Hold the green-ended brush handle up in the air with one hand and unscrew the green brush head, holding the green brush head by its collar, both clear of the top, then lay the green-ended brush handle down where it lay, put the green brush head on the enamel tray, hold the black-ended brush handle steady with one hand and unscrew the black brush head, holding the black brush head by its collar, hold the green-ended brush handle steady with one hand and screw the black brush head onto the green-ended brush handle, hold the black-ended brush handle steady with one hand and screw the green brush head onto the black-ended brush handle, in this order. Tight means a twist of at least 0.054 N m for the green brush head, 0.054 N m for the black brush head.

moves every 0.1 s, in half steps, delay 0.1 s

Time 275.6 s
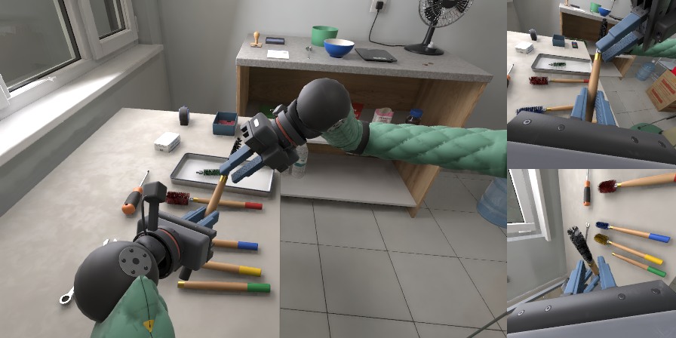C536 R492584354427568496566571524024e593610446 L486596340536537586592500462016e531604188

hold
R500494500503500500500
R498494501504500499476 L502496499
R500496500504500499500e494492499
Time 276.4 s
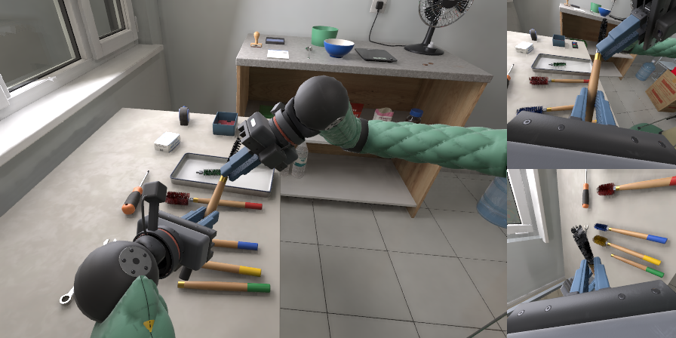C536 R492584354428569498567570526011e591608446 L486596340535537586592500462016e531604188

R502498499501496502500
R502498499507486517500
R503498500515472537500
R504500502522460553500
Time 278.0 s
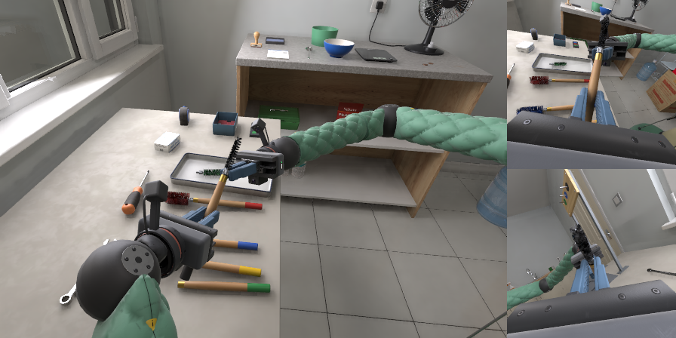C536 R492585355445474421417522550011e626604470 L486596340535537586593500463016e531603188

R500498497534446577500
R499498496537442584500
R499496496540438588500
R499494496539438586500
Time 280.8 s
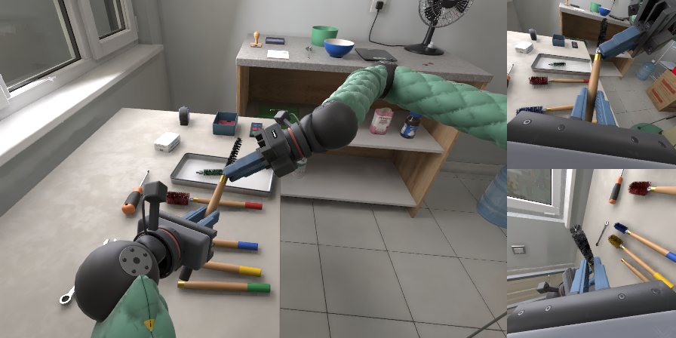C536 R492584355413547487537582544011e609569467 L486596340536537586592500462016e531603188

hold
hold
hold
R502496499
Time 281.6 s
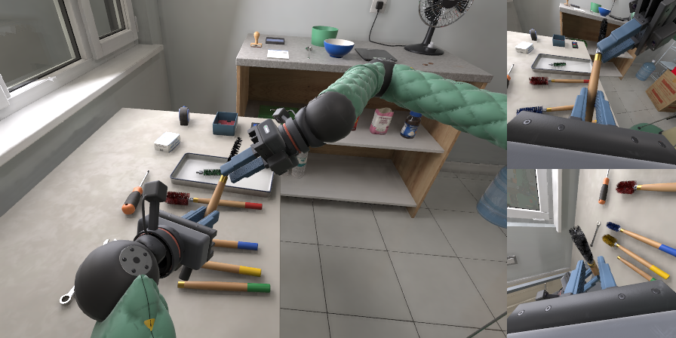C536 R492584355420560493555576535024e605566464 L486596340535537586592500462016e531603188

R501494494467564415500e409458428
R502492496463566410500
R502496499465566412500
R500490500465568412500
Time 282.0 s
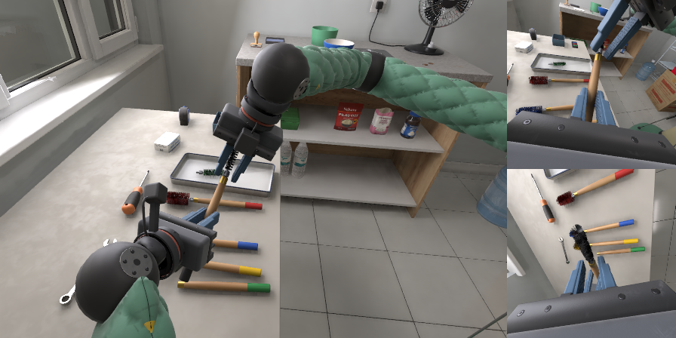C536 R492584354468595500594531486024e589558452 L486596340536536586592500462016e531604188

R500496500465568412500 L504496499
R500498500463566413500
R501500502464564415500e460544460 Le500506513
R501498502464566415500
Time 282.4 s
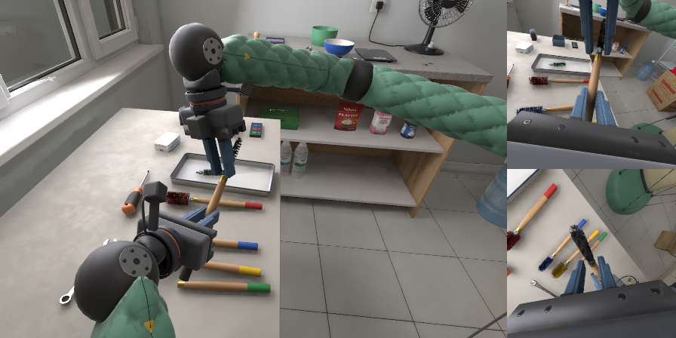C536 R491583354526594476574465443024e578561440 L486596340535537586592500462016e531604188

R502500503464566415500
R503502500463566413500 L503498500
R503500500461566414500
R503500500461568414500e538584531
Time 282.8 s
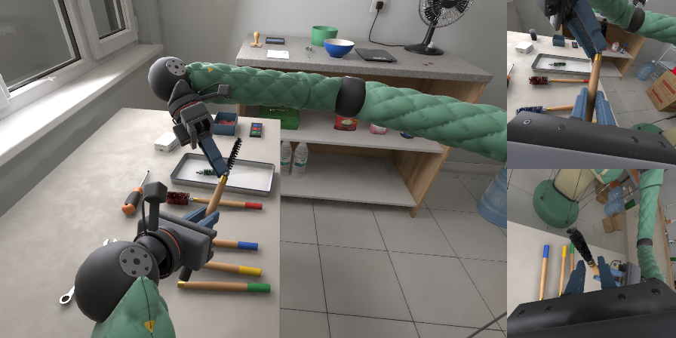C536 R491584355553556436507422437024e576573439 L486596340535537586592500462016e531604188

R505500504463568413500
R506498501463566413500
R506500501462568411500
R503500500463568416500e602568564 L502496499
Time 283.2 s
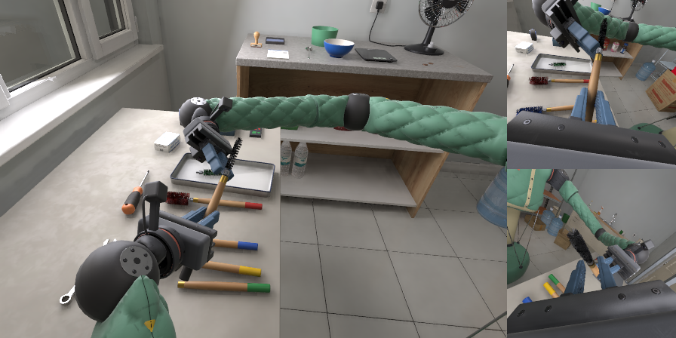C536 R491584355533506406434430472024e589589450 L486596340535537586592500462016e532604188

R504500499463568416500
R506498498464566417500
R505498496465564419500
R505498496470558425500
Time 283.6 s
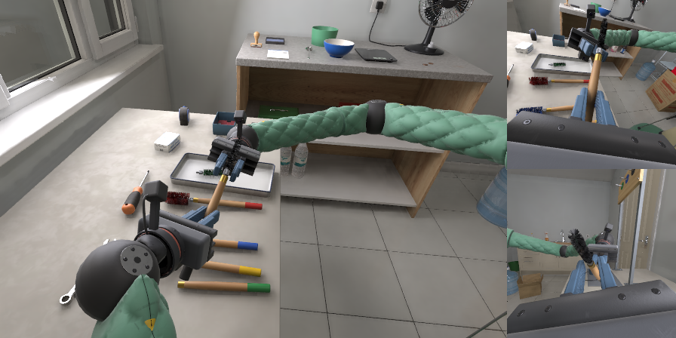C536 R491584356480476405405482524024e612599464 L486596340535537586592500462016e532604188

R505498494469556428500
R506498495473554433500 L500498497
R508500494475552436500
R507498492475550436500
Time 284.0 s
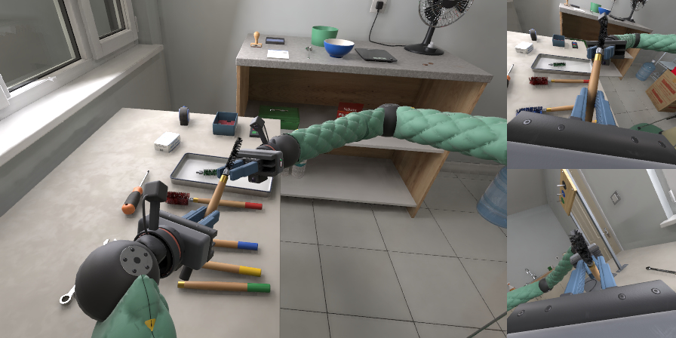C536 R491584356434481427426536557024e627605470 L486596340535537586592500462016e532604188

R507498492476548438500e486546478
R504496495476548438500e464494489
R505490496474552437500e439468485
R504490495474552437500e421470474
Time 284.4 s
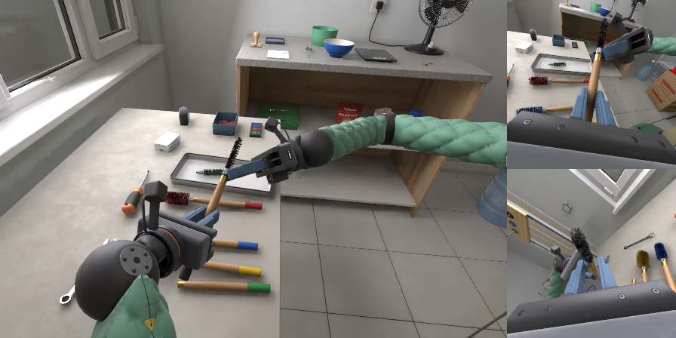C536 R492585355411506456473571565024e627612467 L486596340536537586592500462016e531604188

R504494495473552433500e405476458
R502494496472554429500
R504492495471556424500e380468435
R504492495477550435500e392462438
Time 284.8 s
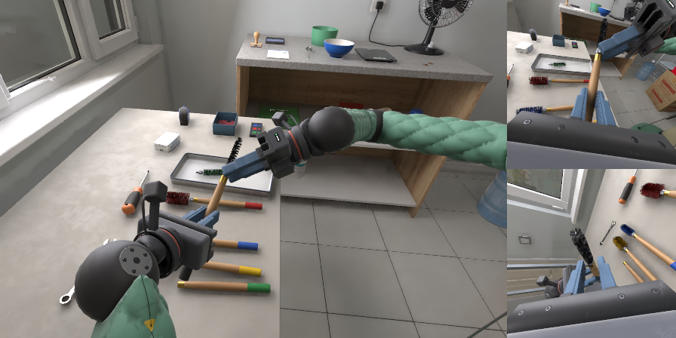C536 R492584355412545485534582547024e610606460 L486596340536537586592500462016e531604188

R504490495482538449500
R505494496489524468500
R503494498 L503494500
hold
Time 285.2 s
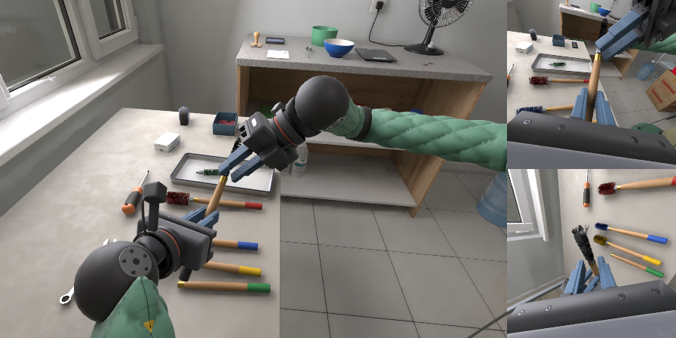C536 R492584354428570498567570526024e594600451 L486596340536536586592500462016e531604188

hold
hold
L502498499
R502496499
R499498498 L502496499
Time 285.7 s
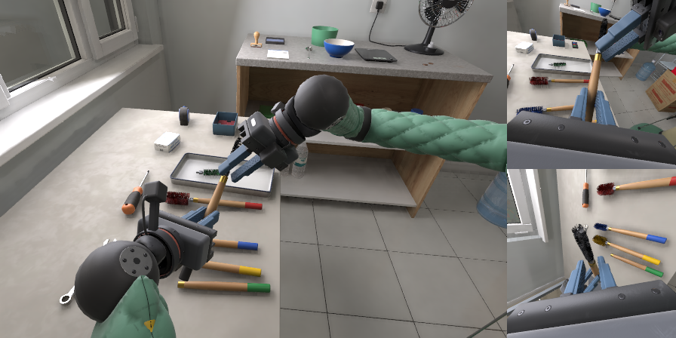C536 R492584354428570498567570526024e593600450 L486596340535537586592500462016e531604188

R499498498500500500476
hold
R502496499
hold
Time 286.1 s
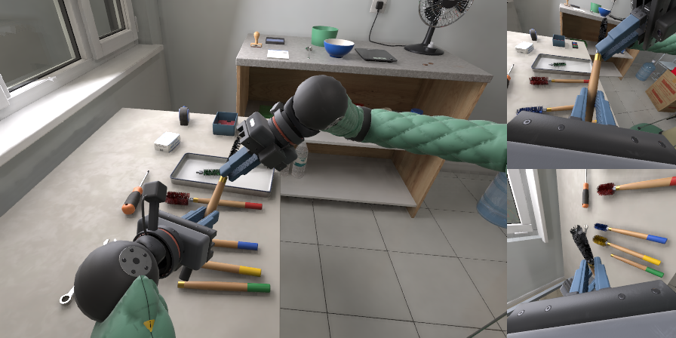C536 R492584354428570498567570526011e593600450 L486596340535536586592500462016e531604188

R502496499504494509500
R502498499511482524500
R501498502516466543500
R502500503524454559500e592538554
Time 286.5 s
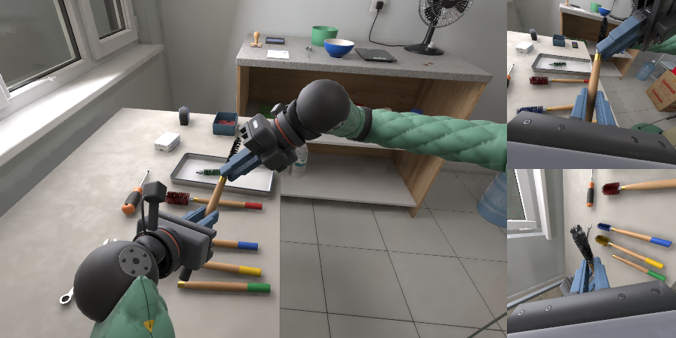C536 R492584354423564496560574532011e596601452 L485596340535537586592500462016e531604188

R504500505528448571500
R504500502530446575500e610538551 L503496500
R503500500529446573500
R503500500528448569500e575538521
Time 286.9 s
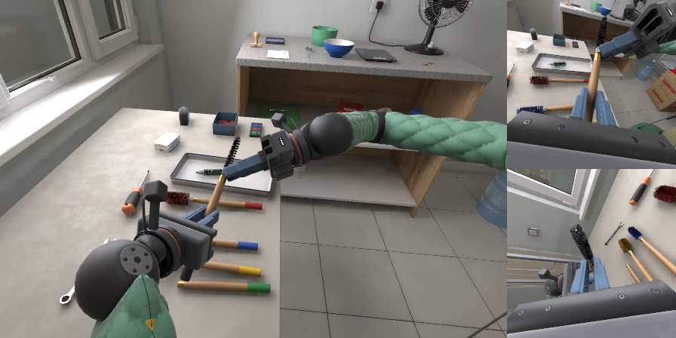C536 R492584355407526473506581558011e616608463 L486596340535537586593500462016e531604188

R503502500528450564500e554548505 L502498496
R502500499526452565500 L502496496
R500498500525452568500
R501498502525452568500
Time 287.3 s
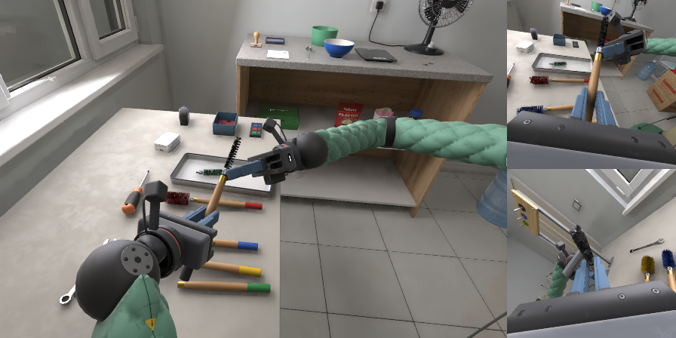C536 R492584355419492443449558564011e629615467 L485596340535537586593500463016e531604188

R501498502527454567500
R502498499528452569500
R502498499532448573500
R499498498533446575500
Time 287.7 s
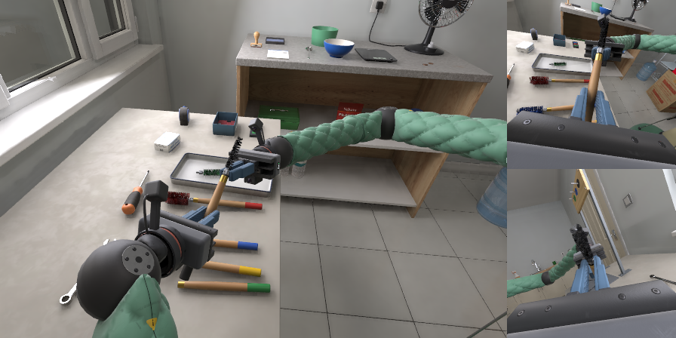C536 R492585355454472416411511545011e624606468 L486596340535537586593500463016e531604188

R499496498535442581500
R500494497537440584500 L502496496
R500494497540436588500
R499492496541436589500
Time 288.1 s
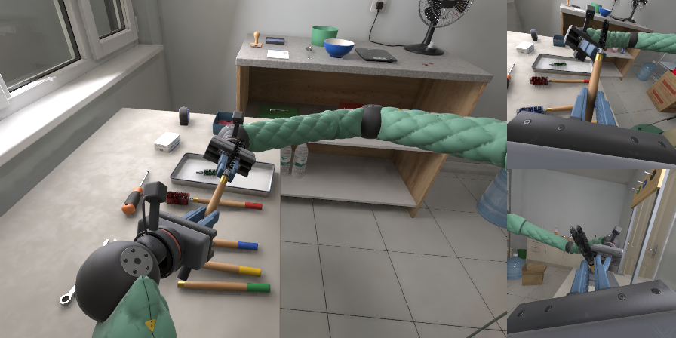C536 R492585356506482402412453503011e605601459 L486596340535536586593500462016e532604188

R501492494538436589500
R502492496538436589500
R502492496538436589500
R502492496538436589500e435416446 L503496500
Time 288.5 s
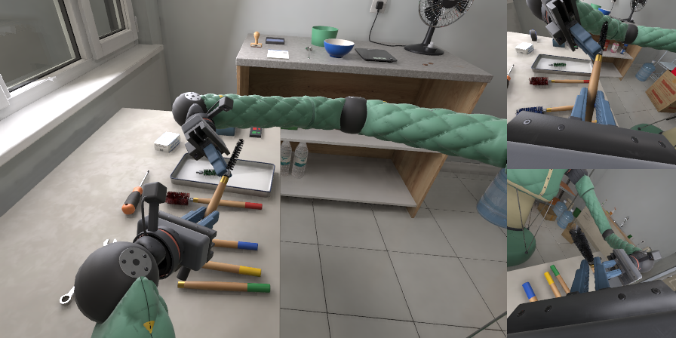C536 R491585356547527416467417455011e584588445 L486596340536536586592500462016e532604188

R502492496541436589500
R502492496539436590500
R502492496538436589500
R503494498539436590500
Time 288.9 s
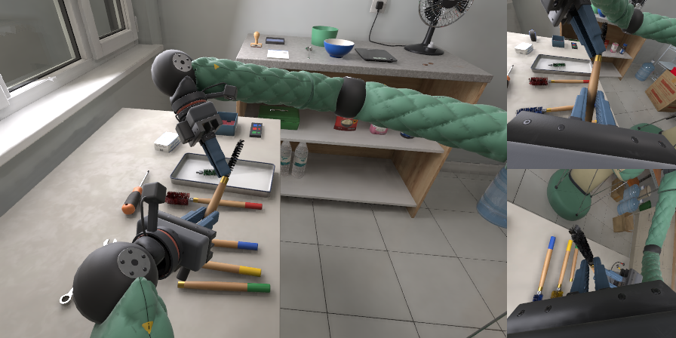C536 R491584355544576453542436436011e576572439 L486596340536536586592500461016e532604188

R503494498539436590500
R503494498537436587500
R503494498537436587500
R503496498537436587500e551500549 L503498500
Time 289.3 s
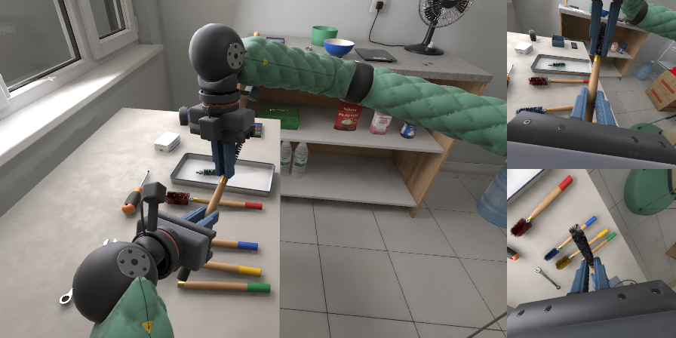C536 R492584355498599489591497459011e581563444 L486596340536536586592500461016e531604188

R504496499537436587500
R504496499537436587500
R503498500537436587500
R503498500531444576500
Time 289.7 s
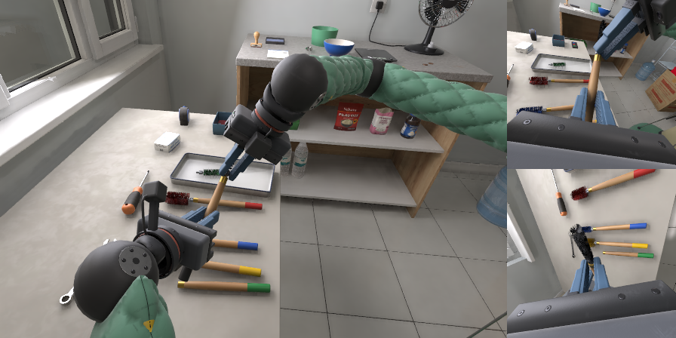C536 R492584355440580500580559509011e595564457 L486596340536537586592500462016e531604188

R504498499524456559500e564558540
R503498498516472538500
hold
hold
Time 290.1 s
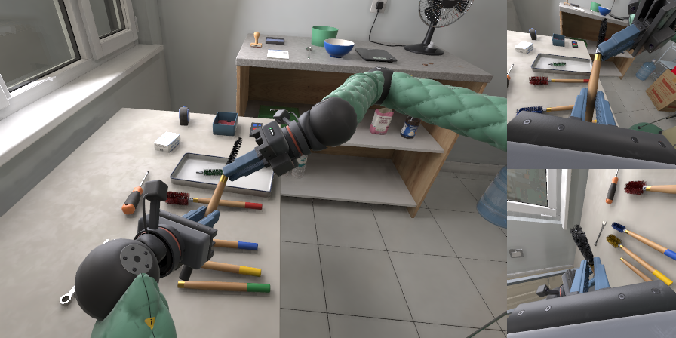C536 R492584355413548488539582543011e608574466 L486595340535537586592500462016e532603188

hold
R502496499500500500513
hold
hold
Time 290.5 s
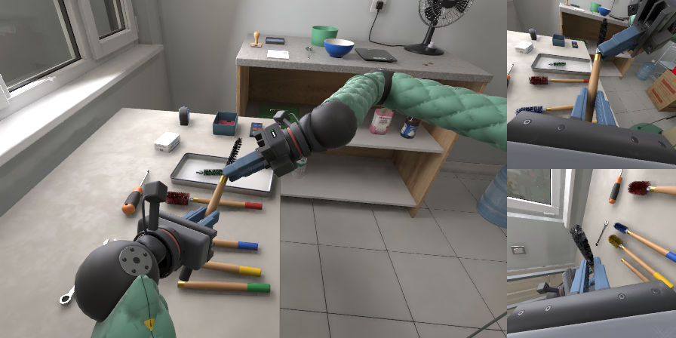C536 R492584355413547487538582544011e609574466 L486596340536537586592500462016e532603188

hold
hold
R500496497496508488500
R499494496493520470500
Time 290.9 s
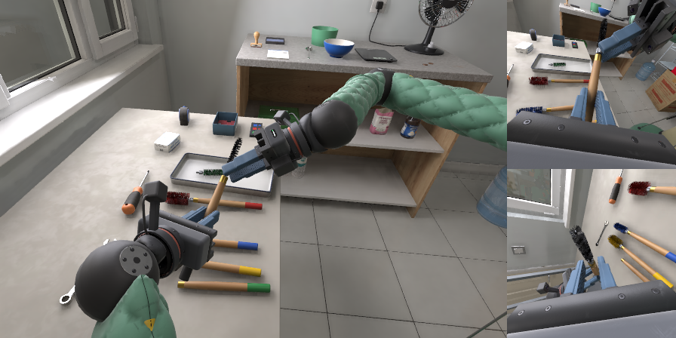C536 R492584355413548487539582543024e609574466 L486596340536537586592500462016e532603188

R498492494484536447500
R498494494474552427500
R499494496467564415500e401462426
R502496496466566413500
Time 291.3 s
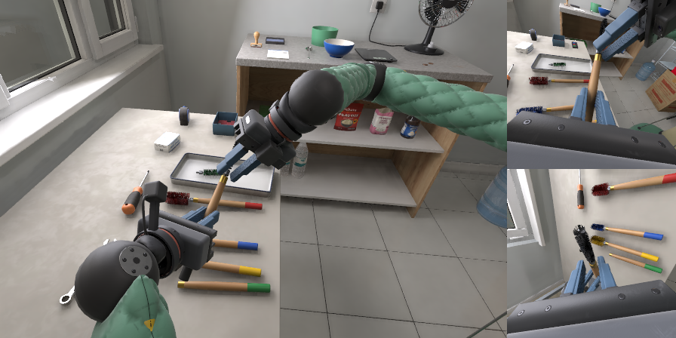C536 R492584355438578500578561515024e597568458 L486596340536537586592500462016e532603188

R503494498463568413500
R502496499463570410500
R500496500465568412500e444488442 L503496500e497506510
R500498500465566412500e457490452 Le497508512
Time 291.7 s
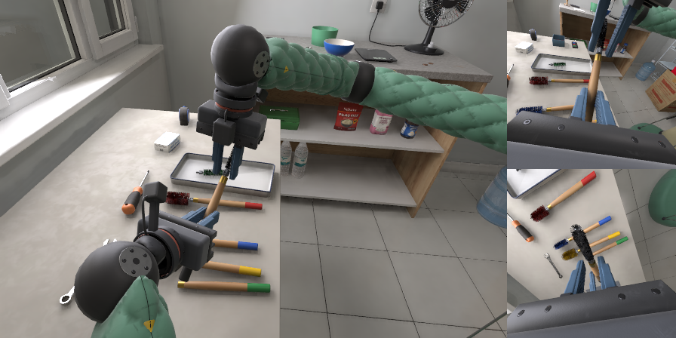C536 R491584354497600493593501462024e581564445 L486596340535537586592500462016e532603188

R501494502465566416500 L503496500
R501498502463568413500
R501500502463568413500
R502500503463568413500
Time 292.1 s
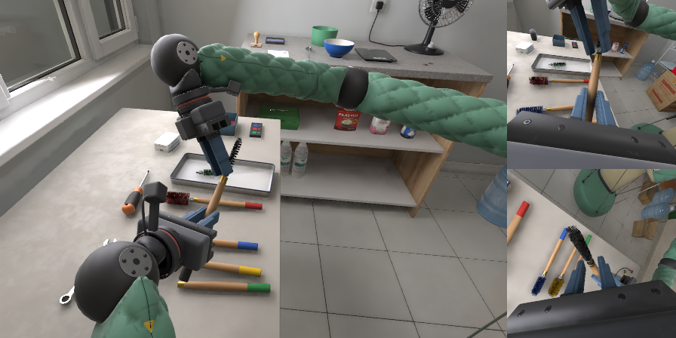C536 R491583355544580459547441434024e575566438 L486596340535537586592500462016e532603188

R504500502463566416500 L503496500
R504500502463568416500e537580530
R503500500463568413500
R503500500462568411500
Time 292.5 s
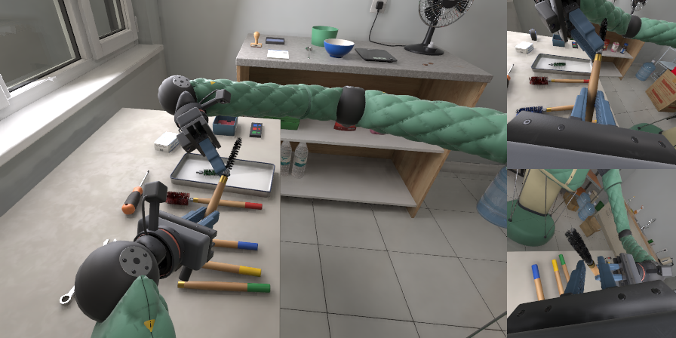C536 R491584355550534420472419448024e580581442 L486596340535537586592500462016e532603188

R504502499461568414500
R506500501461570414500
R506498501463568416500e609556564
R504500499465564419500
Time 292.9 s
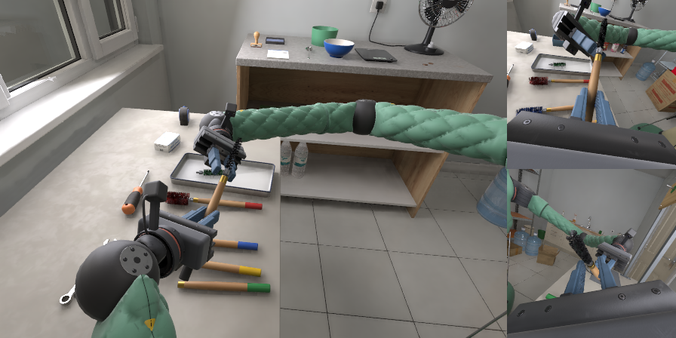C536 R491584355512489401414449495024e599596456 L486596340535537586592500462016e532603188

R505500496466562421500
R506500495470560425500 L499498496
R505500496472558429500
R505496496472556431500
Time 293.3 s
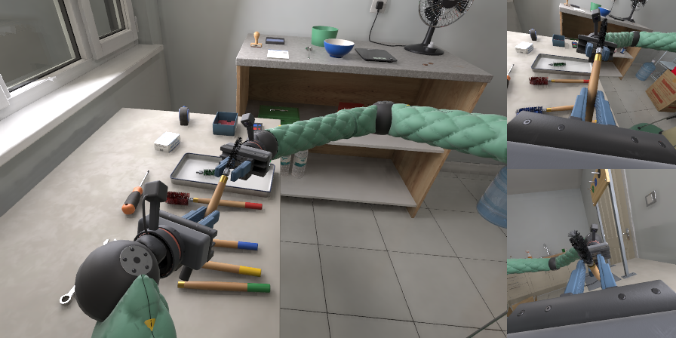C536 R491584355459475412409506541024e621602468 L486596340535537586592500462016e532603188

R505498494472554431500
R506498495474552435500
R505498494475550436500e488534484
R505496494475552436500e465500486
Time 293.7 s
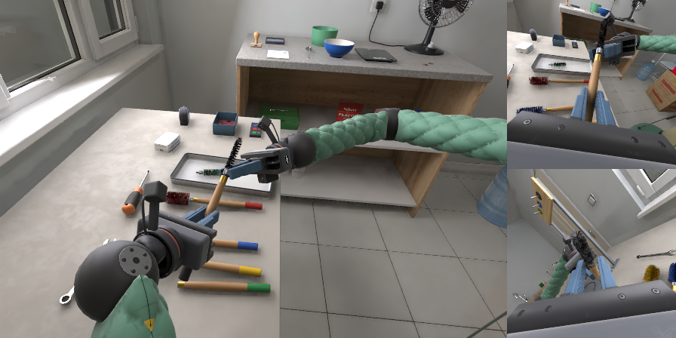C536 R492584355421491439445555563024e630608469 L486596340535537586592500462016e532603188

R505492496474552437500e443476483 L502496499
R505492496475552436500e425474473
R504496495474552435500e406474460
R504494495472556429500
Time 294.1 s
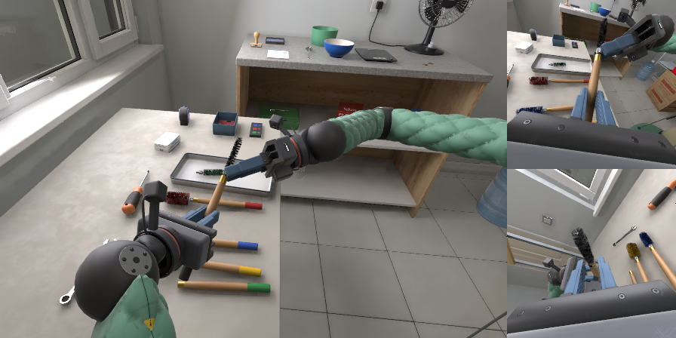C536 R492584355407523470501580560024e621606466 L486596340536537586592500462016e532603188

R504494495473558426500
R504492495477550435500
R504490495481540447500e416470447
R505492496489524468500 L504496499
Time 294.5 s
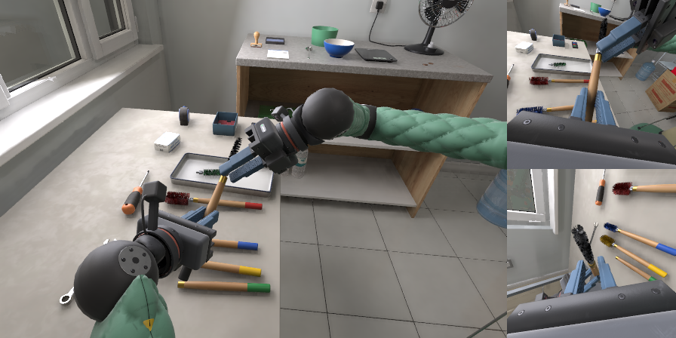C536 R492584355422563495558574533024e600600455 L485596340536537586592500462016e532603188

R504492499496510488500
hold
hold
hold
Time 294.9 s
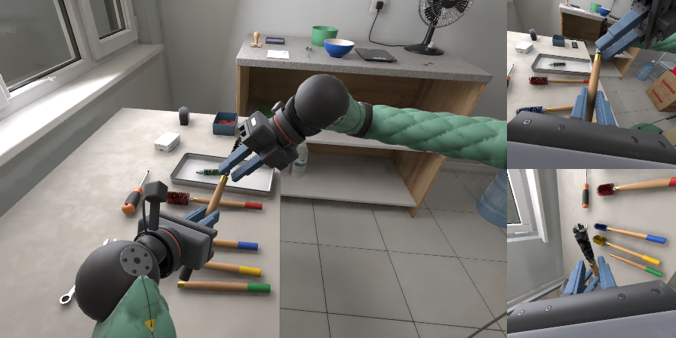C536 R492583354428570498567569526024e594597451 L486596340535537586592500462016e532603188

R500498497
R500498497 L502496499
R500498497
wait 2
R500498500
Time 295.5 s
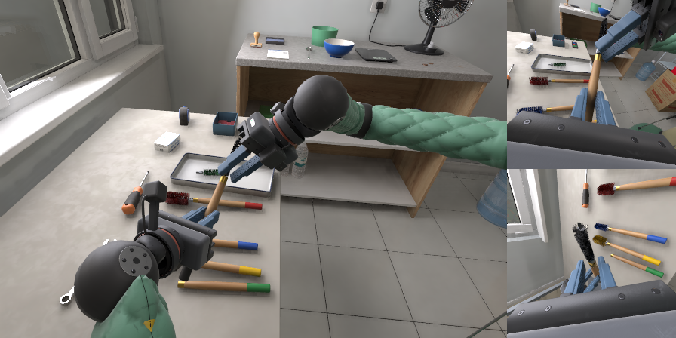C536 R492584354428570498567569526024e593597451 L486596340535537586592500462016e532603188

R500498500500500500476
hold
hold
hold
